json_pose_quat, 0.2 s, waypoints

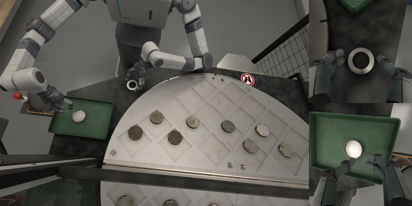R 716 -287 84, 19 20 -96, 19 -97 -16, 23, tips 0 -21 145, 12 19 146, -12 20 147. L 504 16 28, 48 -36 -80, -70 -71 -10, 78, tips 0 48 146, 12 -47 147, -12 -47 147. Camera 895 101 880, -32 7 -94, -10 99 11
{"right": {"position": [0.716, -0.287, 0.084], "rotation": [0.093, -0.986, -0.087, -0.106], "gripper": 0.023, "thumb": [0.000, -0.021, 0.145], "index": [0.012, 0.019, 0.146], "middle": [-0.012, 0.020, 0.147]}, "left": {"position": [0.504, 0.016, 0.028], "rotation": [0.077, 0.872, -0.373, 0.308], "gripper": 0.078, "thumb": [0.000, 0.048, 0.146], "index": [0.012, -0.047, 0.147], "middle": [-0.012, -0.047, 0.147]}}

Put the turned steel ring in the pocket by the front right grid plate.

{"right": {"position": [0.681, -0.304, 0.112], "rotation": [0.082, -0.979, -0.098, -0.161], "gripper": 0.029, "thumb": [0.000, -0.024, 0.145], "index": [0.012, 0.023, 0.146], "middle": [-0.012, 0.023, 0.146]}, "left": {"position": [0.504, 0.016, 0.020], "rotation": [0.077, 0.872, -0.373, 0.309], "gripper": 0.063, "thumb": [0.000, 0.039, 0.146], "index": [0.012, -0.038, 0.147], "middle": [-0.012, -0.038, 0.147]}}
